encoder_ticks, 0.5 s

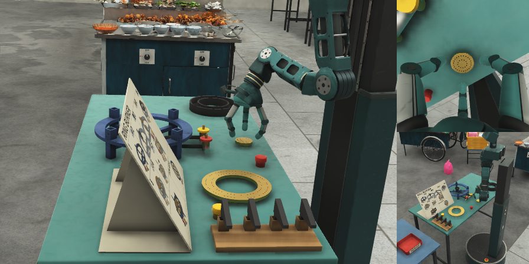R joints 73 -24 125 40 -93 103, 195 -138 46, 0 0 -100, -99 -16 0, 75, tips 0 -46 152, 40 23 152, -39 23 152. Torso joints 776. Base. Camera 848 1333 614, -30 -89 -34, -95 30 5
2879,1772,3465,2498,992,3215,75,0,-46,152,40,23,152,-39,23,152,776,0,0,2048

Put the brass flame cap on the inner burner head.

2870,1777,3402,2496,1038,3188,72,0,-44,153,38,22,153,-37,22,153,776,0,0,2048
